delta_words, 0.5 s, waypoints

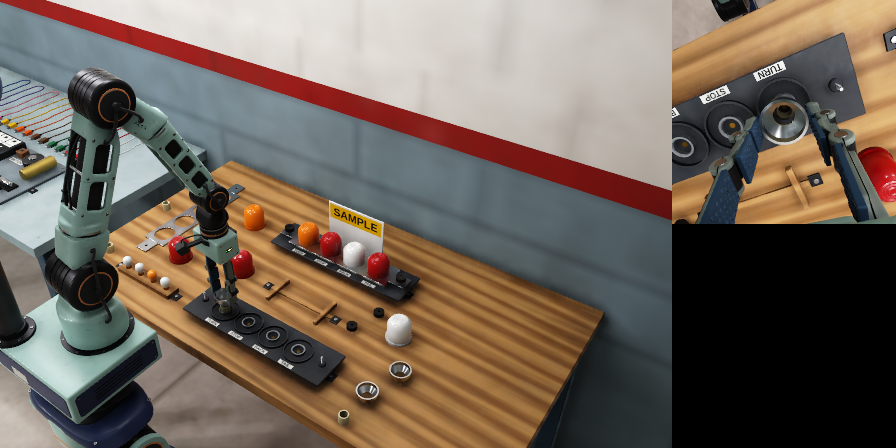R -285 1094 1222, 0 100 0, -72 0 69, 50. Base. Camera 1190, 0 59 81, 100 1 0

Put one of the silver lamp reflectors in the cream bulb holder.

R left 1 down 20 close 3 B500500500
